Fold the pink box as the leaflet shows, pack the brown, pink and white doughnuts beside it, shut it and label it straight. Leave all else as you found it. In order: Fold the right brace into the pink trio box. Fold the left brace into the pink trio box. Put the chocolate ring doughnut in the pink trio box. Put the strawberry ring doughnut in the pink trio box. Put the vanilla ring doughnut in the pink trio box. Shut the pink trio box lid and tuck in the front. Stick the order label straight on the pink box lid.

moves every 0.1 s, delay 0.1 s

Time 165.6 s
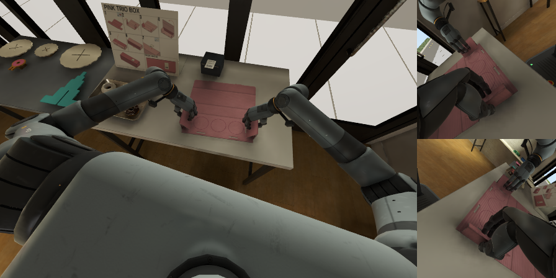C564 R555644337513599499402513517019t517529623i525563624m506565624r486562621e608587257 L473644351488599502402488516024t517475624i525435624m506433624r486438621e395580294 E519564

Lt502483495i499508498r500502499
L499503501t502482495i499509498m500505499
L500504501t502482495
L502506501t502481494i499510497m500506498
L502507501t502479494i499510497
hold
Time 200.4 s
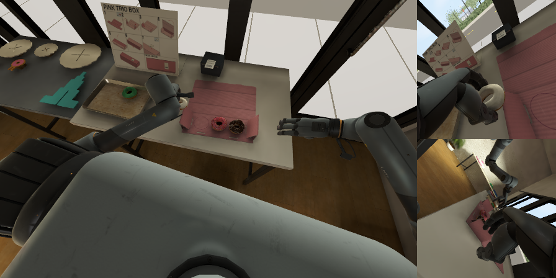C564 R582630320475589539404471505042t516518623i526576625m506576624r485576621e619582216 L468628357500600500510500401054t517489624i527419625m506419625r487459566e398595278 E519564

L547509481499506500500e522514515
L542517483500505499500e521515509
L532525487501504499500e516512502
L521531491501503499500
L510534495
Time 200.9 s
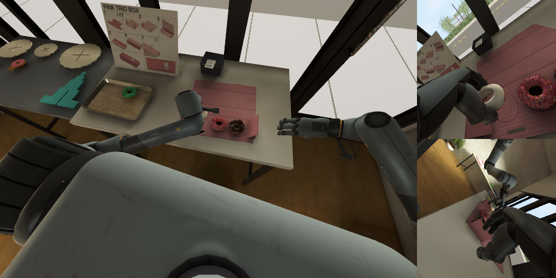C564 R582629320475589539404471505042t516518623i526576625m506576624r485576621e618582216 L490637348499600500501500400054t517489624i527419625m506419625r487459566e409602285 E519564

L502531498t500499500
L499520500t500504500i500496500m500496500
L500508500t500511500i501488500m500488500r500500501
L500502500t500516500i501486500m500484500
Li501488500m500487500
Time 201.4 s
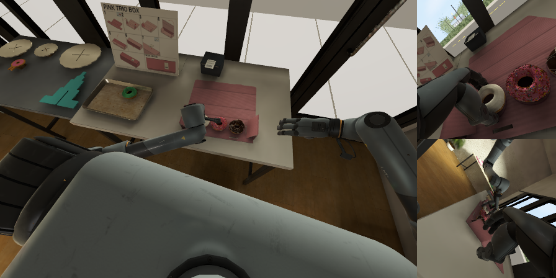C564 R582629320475589539404471505042t516518623i526576625m506576624r485576621e619582216 L492648348500600500500500400069t517496624i527411625m506411625r487459566e411605282 E519564

Li501493500
hold
R499500500t501502500i500498500m500498500r500497500 L500496500t500502500i500498500m500498500
R493500501t501504500i500495500m500496500r500495500 L501479501
R486500502m500496500 L503463504e502496514
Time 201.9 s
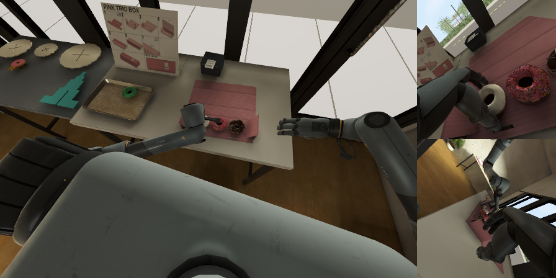C564 R582630320475589539404471505040t517518623i526575625m506575624r485575621e619582216 L492646348500600500501500400090t516507624i528400625m506400625r487459567e411605282 E519564

R483499502t500504500m500497500e501499503 L511465514499503500500
R483500502t500506500i500497500 L519477524499506499500
R484500503t500500501i500499500 L527488533498507499500
R484500503t500503500i500497500m500499500 L531493538498508499500
R484500502t500499500i500501500 L532495540499508498500
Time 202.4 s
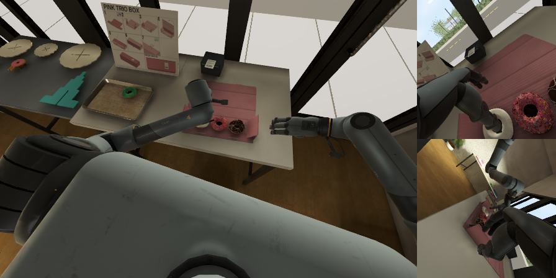C564 R573629321475589539404471505031t517523623i526570625m506571624r485571621e618583218 L501633359501600498492498400091t516507624i528400625m506400625r487459567e417603293 E519564

R483500502 L532496540499508498500
R482500502 L532496540499508498500
R484500502 L532495540499508498500e530485529
R485501502 L533496541499508498500
R486502503 L532496541499508498500
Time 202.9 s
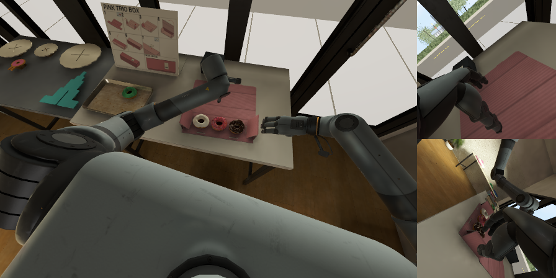C564 R564630322476589539404471505031t517523623i526571625m506571624r485571621e617585220 L519631381503600494477495403091t516507624i528400625m506400625r487459567e434599310 E519564

R487505503 L532496540499509498500
R489506503 L532496540499509498500
R490509503 L532497540499508498500
R492509504 L530497537499507498500
R496506502 L519498523500505499500
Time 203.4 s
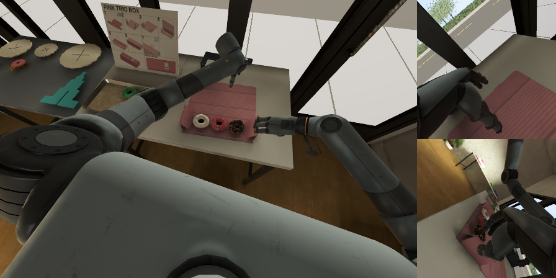C564 R558633324475589539404471505031t517523623i526571625m506571624r485571621e616588222 L536629402505599490462492408091t516507624i528400625m506400625r487459567e455587322 E519564

hold
L499501500
L498500500
hold
hold
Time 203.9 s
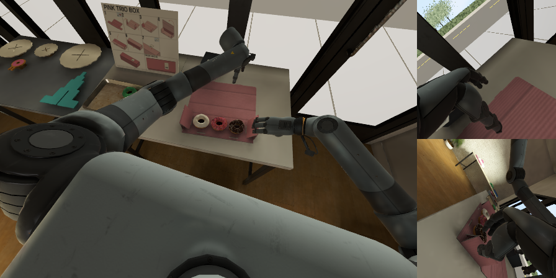C564 R557634325475589539404471505031t517523623i526571625m506571624r485571621e615589223 L540628406505599490459493409091t516507624i528400625m506400625r487459567e463582325 E519564

hold
R500500500
R500499500
hold
R501500500
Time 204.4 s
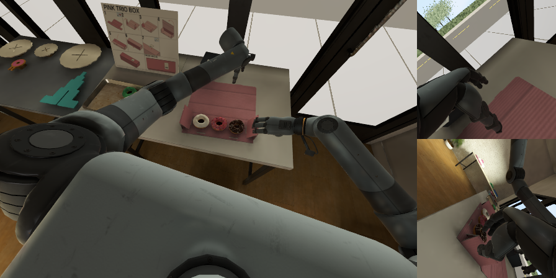C564 R557634325475589539404471505031t517523623i526571625m506571624r485571621e615589223 L539629406505599490459493409091t516507624i528400625m506400625r487459567e463582325 E519564

hold
R500500500
Lt505497501i500497499
Lt534477501i501486495m500491499r500501507
Lt556449488i503474487m500477497r500493531
Lt552425468i504467478m500461487r497453551
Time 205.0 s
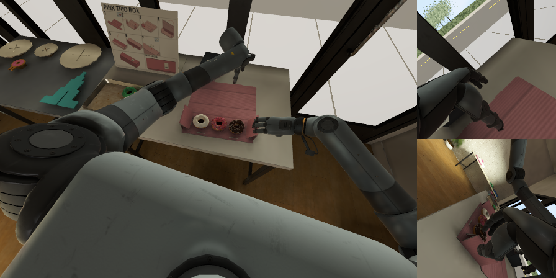C564 R558634325475589539404471505031t517523623i526571625m506571624r485571621e615589223 L539629406505599490459493409089t527502625i529395623m506398625r487460568e463582325 E519564

Lt516417454i503472477m500464483r492403526
Lt485436461m500477485r492411501
Lm500490491
Lt486488494i500501500m500497497r499487491
Lt496498500i498517512m500508505r500501500
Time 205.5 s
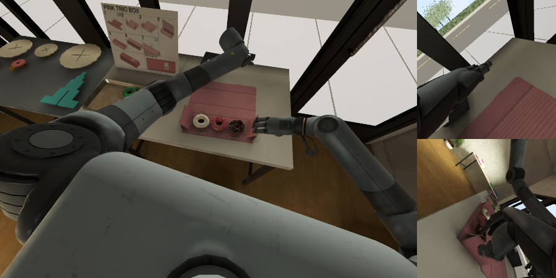C564 R558634325475589539404471505031t517523623i526571625m506571624r485571621e615589223 L539629406505599490459493409028t565400575i533358597m506353607r479364605e463582325 E519564

Lt503503502i496541515m500532513r502519509
Lt504505503i495546507m500550508r504541510
Lt502503502i496538497m500549498r504547500
Lt504505503i498520495m500529494r503537493
Li499509497
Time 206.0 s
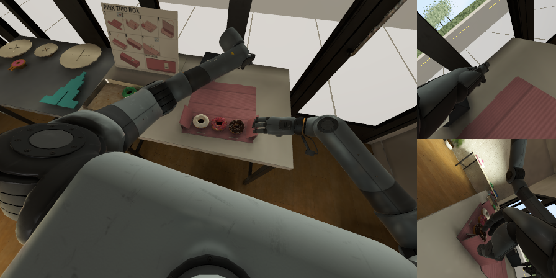C564 R558634325475589539404471505031t517523623i526571625m506571624r485571621e615589223 L539629406505599490459493409000t563402577i528409609m506402616r483403613e463582325 E519564

Li500505497m500504498
Lr500502499
R498505503t500502500i500499500r500498500
R496514507t501509499i500495499m500498500
R494520511t500502500i500499500m500500501
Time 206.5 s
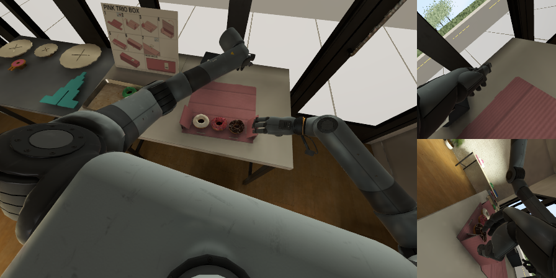C564 R557635325475589539404471505031t517523623i526571625m506571624r485571621e615589224 L539629406505599490459493409000t567405579i527419605m506415611r484421606e463582325 E519564

R493522512500501500500t501509498i500495499m500497499
R494517509t499496501i500501501m500499500
R497508504
R499501500500500500500m500501501
Ri500501500
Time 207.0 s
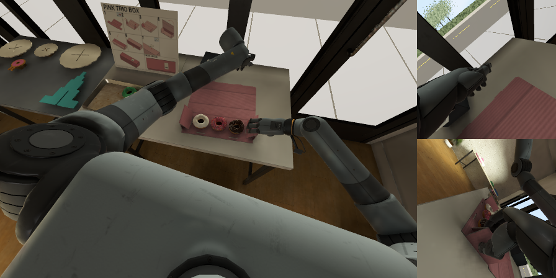C564 R554644330476589539404471506025t517527623i525568625m506569624r485569621e611594228 L539629406505599490459493409000t567405579i527419605m506415611r484421605e463582324 E519564

Rt500506500i499494500m500495500r500495500
Rt500506500
Rt500506500i499494500m500495500r500495500
Rt500501500i499493500m500495500r500495500
Ri500498500m500495500r500495500
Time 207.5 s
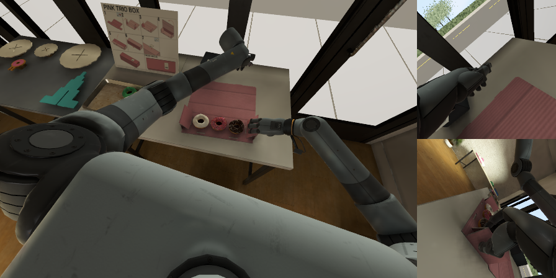C564 R555644330476589539404471506018t517529624i525564625m506564625r486565621e611594228 L539629406505599490459493409000t567405579i527419605m506415611r484421605e463582325 E519564

Ri500499499m500495500r500495500
Rm500495500r500495500
Rm500495500r500495500
Rt501514496i499490497m500497498r500496500
Rt503527490i499484495m500494496
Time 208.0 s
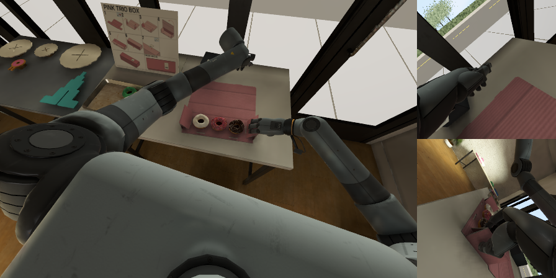C564 R554644330476589539404471506016t516528624i525563625m506558625r487557621e611594228 L539629406505599490459493409000t567405579i527419605m506415611r484421605e463582325 E519564

Rt505536484i498479492m500491494
hold
R499496500500500499500m500490495r500494497
R497489500499500496500t504533486
R495483501499500494500
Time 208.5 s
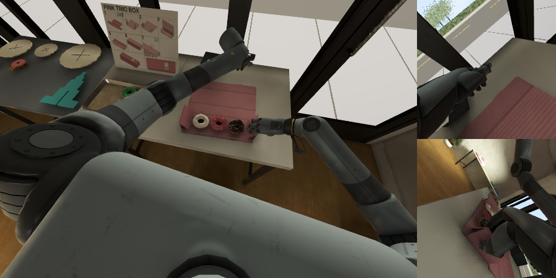C564 R554643330477589539404472506012t516532623i525561625m506558624r487554621e611593228 L539629406505599490459493409000t567405579i527419605m506415611r484421605e463582325 E519564

R495481501499500494500
R495482500499500494500t505533485r500496499
R496482500500500494500
R496483500500500495500
R496483501499500495500
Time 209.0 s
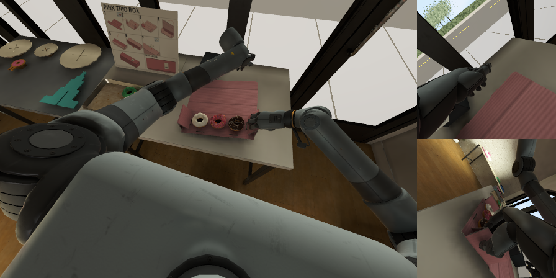C564 R552633330487592538402483507011t516532623i525561625m506558624r487554621e614589231 L539629406505599490459493409000t567405579i527419605m506415611r484421605e463582325 E519564

R496486500499500496500
R498493500
R499499500500500499500
R500500500
hold
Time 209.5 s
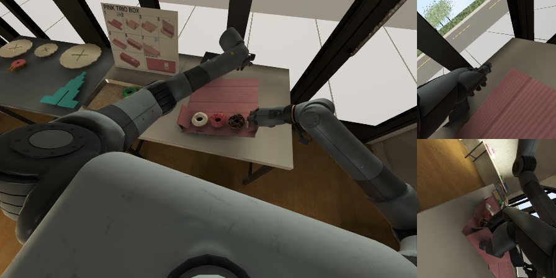C564 R552629330492593537401488507011t516532623i525561625m506558624r487554621e616587234 L539629406505599490459493409000t567405579i527419605m506415611r484421605e463582325 E519564

L500507503
L501519508
L502527512
L503530514
L502532510
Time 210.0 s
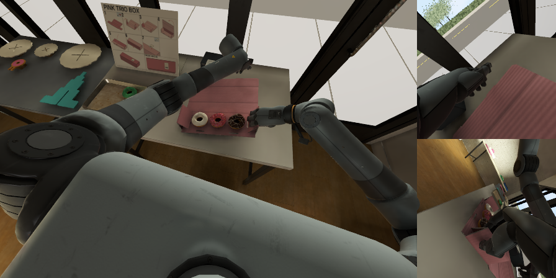C564 R552629330491593537401488507011t516532623i525561625m506558624r487554621e616587234 L540637410505599490459493409000t567405579i527419605m506415611r484421605e468581324 E519564

L501535503
L499530492
L496516481
R499500500 L494498476500499500500
R499501500 L495478479498497502500
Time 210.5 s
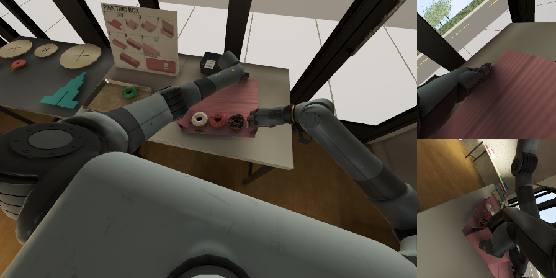C564 R551629330491593536401488507011t517532623i525561625m506558624r487553621e615587233 L539650406505599490459493409000t565404579i527419605m506415611r484421605e472583321 E519564

R501503501 L499465482497495504500t503501501
R504505502501500500500 L502459483497494505500t505502501
R504508502501500501500 L502461481497495505500t508504501
R504510503502500504500 L500462478499495504500t511506501
R503513503502500506500 L498465473500495503500t509505501
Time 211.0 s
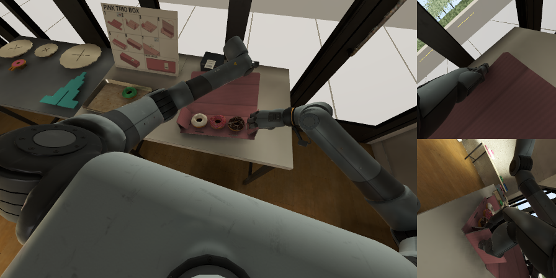C564 R552633329489593536401486506011t518531623i525561625m506557624r487552620e615588233 L538632398500599486471487405000t561402578i527418605m506415611r484420606e463587321 E519564

R504516502502500506500t502534485m500492496r500499499 L498467470502495502500t510506502
R506519502503501507500 L498468469503496502500t509506502i500502500
R506520502503501507500 L497471467503497501500r500502499
R505518501502500506500r500497499 L496474464504497500500t506505501i500502500r500503499
R503511500 L494477462506498499500i500502499
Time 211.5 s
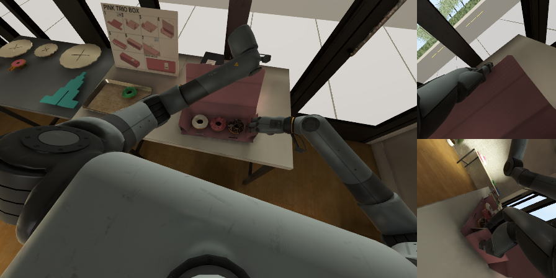C564 R554642330477589539404473506011t517531623i525560625m506557624r487553620e612592229 L536614382500600492480492402000t571407580i527418605m506415611r484420605e456591319 E519564

L492480461507500498500t500500499i500502499r500502500
L492484460507501497500t497498499e480513489
L492488459507501496500t494496499
L492491458507502495500r500499500
L492494458507502495500
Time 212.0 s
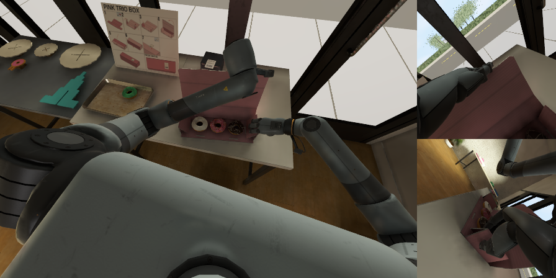C564 R554643330475588540404471505011t516531623i525560625m506558624r487554621e611594229 L533605361507600505480507402000t569407579i527419604m506415611r484423605e447598313 E519564

L491499457507503495500t498499500
L491504458508503495500e478517473
L491510458510503494500e472515469
L492515460510503493500i500501500e467510469
L493521462510503492500e465506469
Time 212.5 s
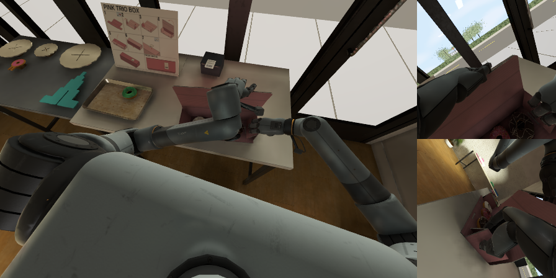C564 R554643330475588540404471505011t516531623i525560625m506558624r487554621e611594229 L528606339519596521477525406000t567405579i527419604m506415611r484422605e434607300 E519564

L494521467509502493500e469503473
L497514481505501497500
Li500502500
R501502501 Lr500500501
hold
